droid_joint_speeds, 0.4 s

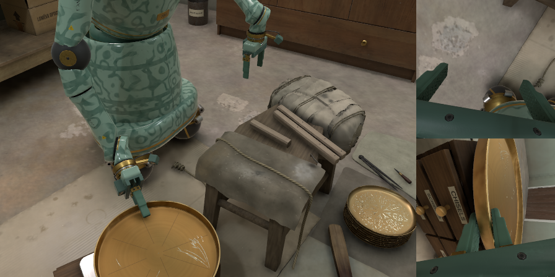R joints 16 23 -37 43 -83 -57 85, 394 -420 239, 79 -41 -45, 40 -20 89, 19. L joints 6 39 -23 112 50 -88 58, 346 295 349, 0 0 -100, 0 -100 0, 110. Torso joints 25. Camera 874 -867 991, -42 67 -61, 84 54 0

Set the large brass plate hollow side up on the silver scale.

[0.13, -0.09, -0.07, -0.31, -0.10, -0.05, 0.22, 1.00, 0.00, 0.00, 0.00, 0.00, 0.00, 0.00, 0.00, 0.00, 0.000]
